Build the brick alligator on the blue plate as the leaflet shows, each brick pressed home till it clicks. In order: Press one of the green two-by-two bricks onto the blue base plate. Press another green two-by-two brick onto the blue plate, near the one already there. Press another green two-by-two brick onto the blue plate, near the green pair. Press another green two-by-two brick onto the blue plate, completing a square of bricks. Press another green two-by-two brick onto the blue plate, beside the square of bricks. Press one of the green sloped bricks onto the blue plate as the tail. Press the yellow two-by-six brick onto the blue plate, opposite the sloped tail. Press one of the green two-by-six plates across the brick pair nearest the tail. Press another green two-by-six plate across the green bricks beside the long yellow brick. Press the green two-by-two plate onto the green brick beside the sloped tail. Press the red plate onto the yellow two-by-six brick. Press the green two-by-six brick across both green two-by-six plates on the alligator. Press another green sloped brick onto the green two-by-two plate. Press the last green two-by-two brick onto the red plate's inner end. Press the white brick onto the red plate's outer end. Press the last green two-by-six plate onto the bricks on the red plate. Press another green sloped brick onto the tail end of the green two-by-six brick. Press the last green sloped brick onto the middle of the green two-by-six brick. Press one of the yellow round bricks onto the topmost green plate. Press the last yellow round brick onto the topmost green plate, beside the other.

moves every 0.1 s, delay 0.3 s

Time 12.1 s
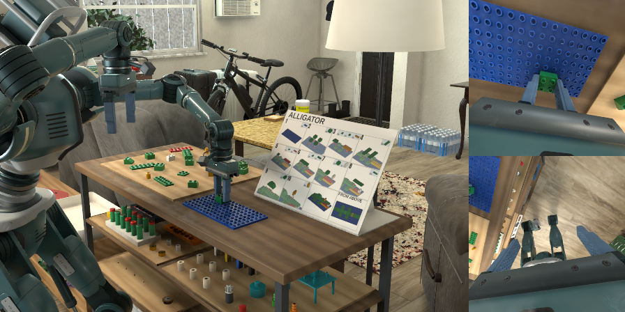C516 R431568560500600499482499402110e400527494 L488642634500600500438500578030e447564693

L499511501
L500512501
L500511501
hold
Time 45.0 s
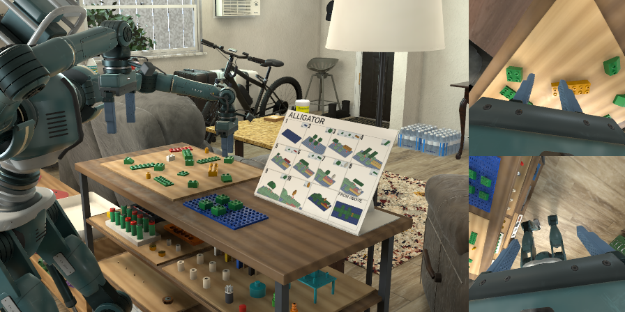C516 R431568560500600499482499402110e400527494 L492631727499600499468499405046e418561726

L501511514501498500500
L501507505
hold
hold
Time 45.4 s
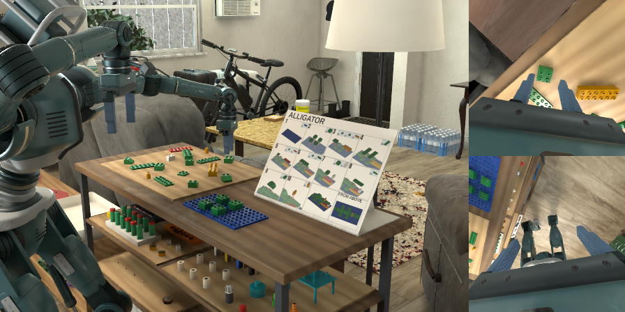C516 R431568560500600499482499402110e400527494 L493635742500600499475499403046e421563723

hold
L500507500
L500513499
L500515499
L500512500500500500491
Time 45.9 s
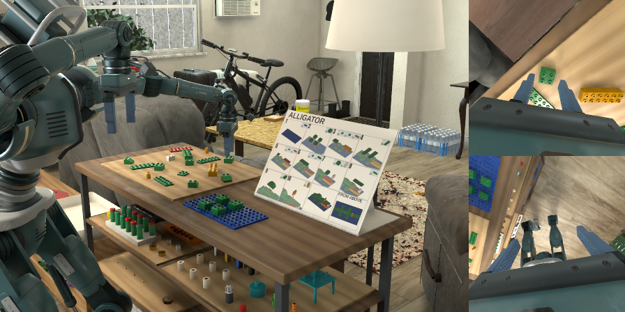C516 R431568560500600499482499402110e400527494 L493636743500600500476500403046e422564723

L500508500
L500505500
L500502500
hold
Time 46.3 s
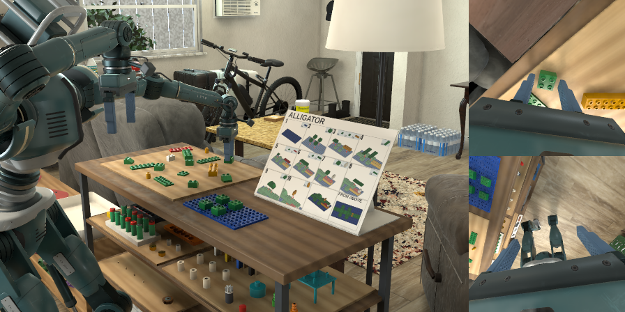C516 R431568560500600499482499402110e400527494 L493641743500600500476500403041e423566722

L500500500500500500462
hold
hold
hold
